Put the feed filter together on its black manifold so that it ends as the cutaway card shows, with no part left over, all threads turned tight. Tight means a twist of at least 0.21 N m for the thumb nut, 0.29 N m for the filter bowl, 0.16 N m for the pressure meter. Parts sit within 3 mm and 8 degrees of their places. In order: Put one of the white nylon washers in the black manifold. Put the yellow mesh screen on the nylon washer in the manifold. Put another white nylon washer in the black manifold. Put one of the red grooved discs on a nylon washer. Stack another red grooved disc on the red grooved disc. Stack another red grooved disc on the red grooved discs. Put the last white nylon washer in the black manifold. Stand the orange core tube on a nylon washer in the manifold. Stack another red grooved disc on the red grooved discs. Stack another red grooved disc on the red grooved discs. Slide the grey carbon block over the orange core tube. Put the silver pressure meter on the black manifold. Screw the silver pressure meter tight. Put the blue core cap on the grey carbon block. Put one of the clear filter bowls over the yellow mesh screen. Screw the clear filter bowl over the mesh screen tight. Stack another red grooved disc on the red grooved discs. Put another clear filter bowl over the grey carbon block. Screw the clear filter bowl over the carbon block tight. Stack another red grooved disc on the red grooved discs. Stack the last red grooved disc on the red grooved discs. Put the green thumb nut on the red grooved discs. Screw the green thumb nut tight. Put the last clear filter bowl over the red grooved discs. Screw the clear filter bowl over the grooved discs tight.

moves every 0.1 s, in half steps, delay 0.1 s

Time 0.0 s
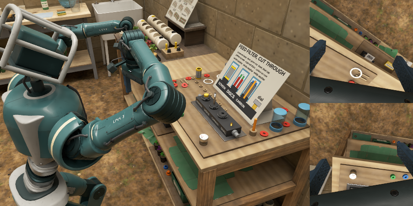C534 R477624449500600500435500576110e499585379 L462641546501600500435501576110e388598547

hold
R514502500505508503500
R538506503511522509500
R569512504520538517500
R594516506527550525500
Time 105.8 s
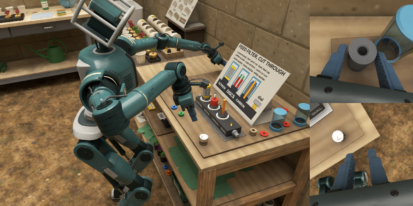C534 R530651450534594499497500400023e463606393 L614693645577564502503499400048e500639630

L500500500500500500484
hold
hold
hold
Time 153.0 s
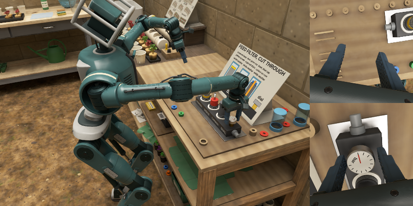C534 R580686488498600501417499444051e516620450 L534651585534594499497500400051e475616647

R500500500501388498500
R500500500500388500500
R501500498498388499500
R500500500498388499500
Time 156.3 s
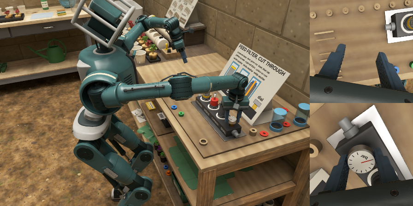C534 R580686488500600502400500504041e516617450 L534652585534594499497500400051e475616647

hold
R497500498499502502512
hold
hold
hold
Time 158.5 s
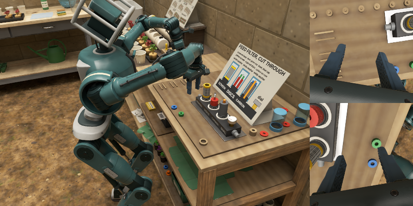C534 R534668528500600500435500424053e511598458 L534651585534594499497500400051e475616647

R422558569502450501500
R428564563500452500500
R435564556501456498500
R457556537501474498500
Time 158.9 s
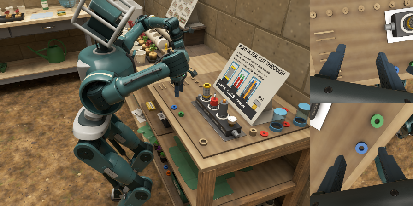C534 R519681542500600500464500407053e513604470 L534651585534594499497500400051e475616647

R475546520502490501500
R493528507
hold
hold
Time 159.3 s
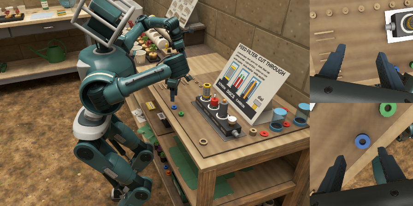C534 R516688544499600501469500405053e514607473 L534651585534594499497500400051e475616647

R500498500
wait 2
R501518498498496499494
R500538496498492499500
R500550496500490500500
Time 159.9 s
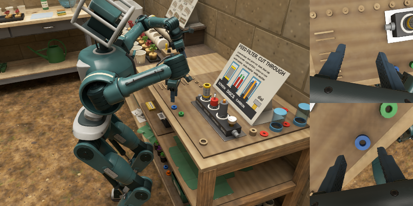C534 R517691544500600500471500404047e514609474 L534651585534594499497500400051e475616647

R500548496500490500500
R499542497500492500500
R498532499
R500528500
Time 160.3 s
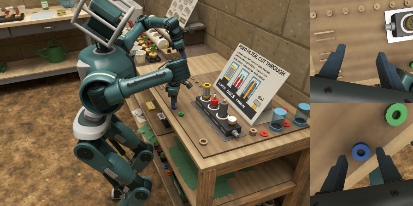C534 R517700543500600500476500403047e515614475 L534651585534594499497500400051e475616647

R500526500
R500516500
hold
hold
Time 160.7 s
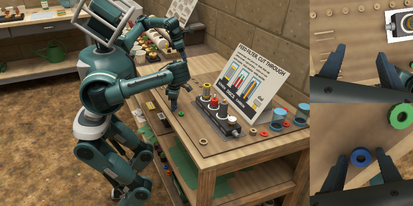C534 R517704543500600500476500403047e515616476 L534651585534594499497500400051e475616647

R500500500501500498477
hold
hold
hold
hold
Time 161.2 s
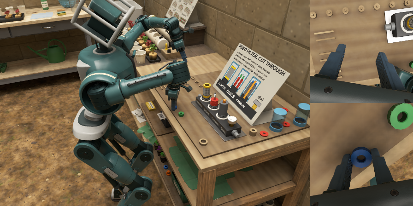C534 R517704543501600500476500403031e515616476 L534651585534594499497500400051e475616647

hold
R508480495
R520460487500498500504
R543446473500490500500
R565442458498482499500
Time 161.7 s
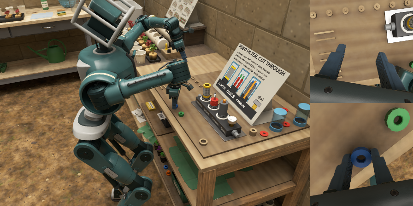C534 R519698542500600500478500403032e515612471 L534651585534594499497500400051e475616647

R580438449498478499500
R587436446500476500500
R589436443500476500500
R586438444498478499500
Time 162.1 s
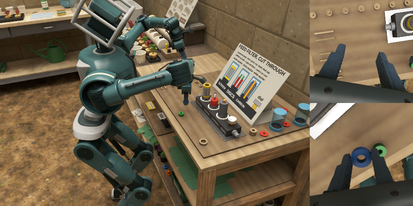C534 R536685531500600500494500400031e515609460 L534651585534594499497500400051e475616647

R588436445498478499500
R588434445498478499500
R588436445498478499500
R587438446498476499500
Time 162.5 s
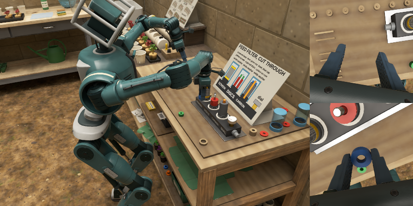C534 R554671519500600500510500400031e514608456 L534651585534594499497500400051e475616647

R584446447498474499500
R577458450498474499500
R557484463
R537508476501494498500
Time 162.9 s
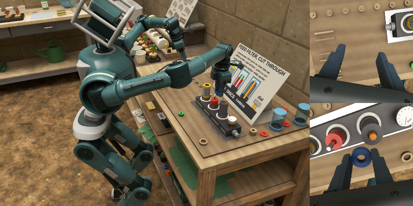C534 R570660508500600500527500404031e515609459 L534651585534594499497500400051e475616647

R516514489
R508506495
hold
hold
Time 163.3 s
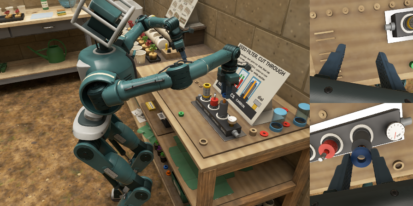C534 R574662506500600500528500404031e515610459 L534651585534594499497500400051e475616647

R497508501
R496516500
R494520498
R496520500
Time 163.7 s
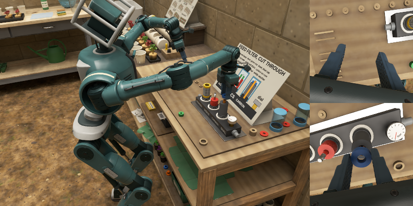C534 R573664506500600500528500404031e515611458 L534651585534594499497500400051e475616647

R498520499
R500522500
R500522500
R499520502
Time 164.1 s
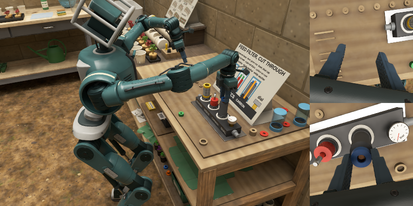C534 R573669506500600500528500404031e516613457 L534651585534594499497500400051e475616647

R500512500
hold
hold
R500504500500500500512
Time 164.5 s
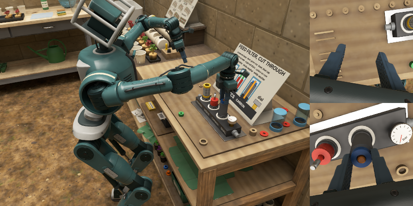C534 R573670506500600500528500404031e516614457 L534651585534594499497500400051e475616647

hold
hold
hold
hold
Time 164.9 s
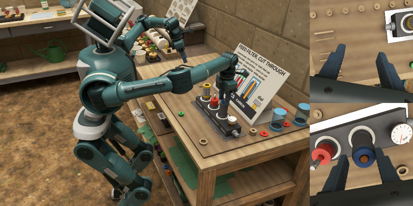C534 R573671506501600500528500404043e516614457 L534651585534594499497500400051e475616647

hold
R495478492
R486454481
R467440455500506493500e475448432
R447444430501512487500
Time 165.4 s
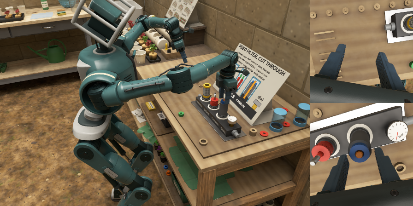C534 R570663502502600500527499404043e513608450 L534652585534594499497500400051e475616647

R431458411504516483500
R425472402504516483500
R422480400504516483500
R422480400504516483500
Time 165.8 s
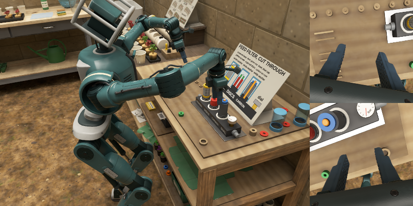C534 R557657485514599501517498401043e499601423 L534651585534594499497500400051e475616647

R422480400501518484500
R423480398501518484500e397510401
R427482403503516485500e393518412
R433484409501514487500e396534421
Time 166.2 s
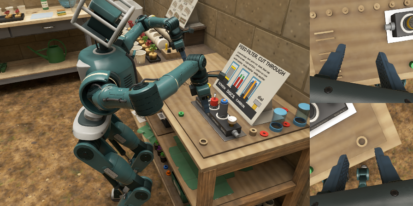C534 R539652461528596500503499400043e478603401 L534651585534594499497500400051e475616647

R447488428500512488500e417538444
R461490449500508493500
R480494473499504497500
hold
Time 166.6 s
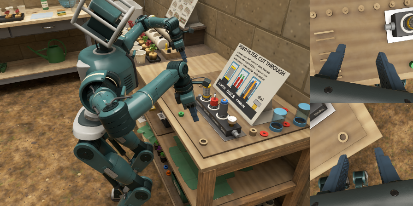C534 R530650450534594499497500400043e464609392 L534651585534594499497500400051e475616647

hold
hold
B500499501
B499497505
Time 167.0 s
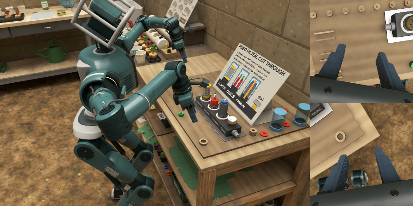C534 R530650450534594499497500400043e465609392 L534651585534594499497500400051e475616647

B497495511
B495492518
B494488524
B492485530
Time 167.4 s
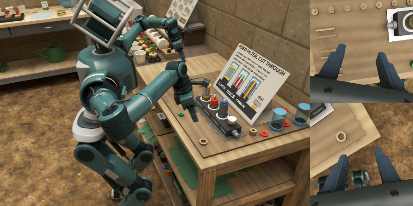C534 R531650452534594500502500400043e469609391 L529651587534594500502500400051e467616646

B491483535
B490480541
B489477546
B488474551
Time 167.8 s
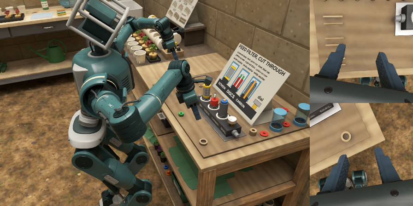C534 R535650456534594504513500401043e480609388 L517652590534594504513500401051e448616641

B487472555
B485470561
B484468565
B484466569
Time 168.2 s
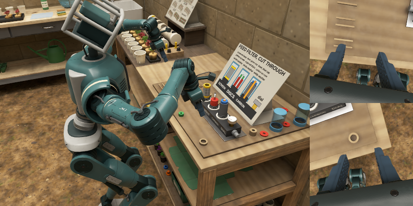C534 R538650461533594509528500404043e496609386 L500651591533594509528500404051e421616630

B484464572
B483462576
B482460579
B481460580
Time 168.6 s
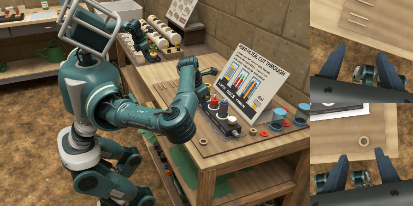C534 R541650471530594516548500412043e516609388 L476651589530594516548500412051e390616610

B481459581
B481458583
B481457584
B481457585
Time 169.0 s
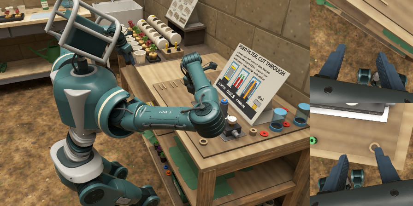C534 R542650482524594523570500428043e538609395 L448651579525594524570500428051e362616580

B481457586
B481458585
B481458583
B481458583
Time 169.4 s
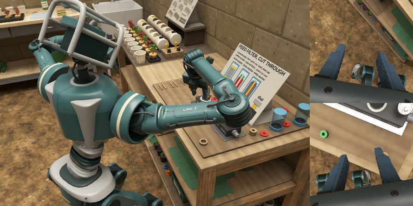C534 R541650492519594528583500445043e558609408 L428651566519594528584500445051e342616543

B482459581
B482460580
B482462577
B483464573
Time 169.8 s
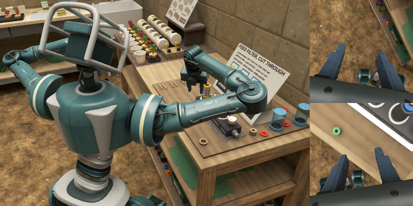C534 R536650503511594532595500469043e573609424 L408651545511594532595500469051e332616505

B484465570
B484466567
B485469562
B486471558
